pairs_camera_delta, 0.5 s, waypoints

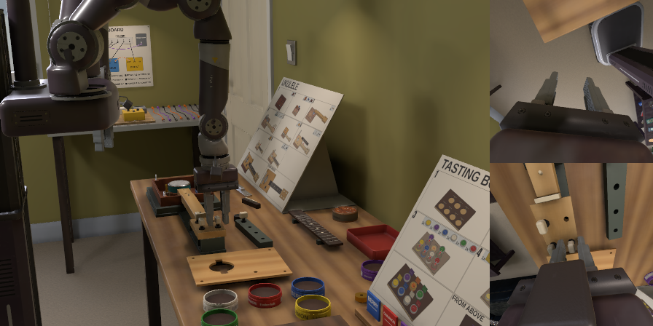R -63 130 1451, 3 97 24, 97 -9 24, 26. L -448 -56 1990, 3 97 24, -28 24 -93, 50. Base. Camera 549, -3 -97 -24

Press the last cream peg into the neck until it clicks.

R: position x=+27 y=-56 z=+55 rotation rx=+1.1 ry=+28.2 rz=+7.3 | L: position x=-1 y=+0 z=+0 | base forward=+0 left=+0 turn_left=+0.0
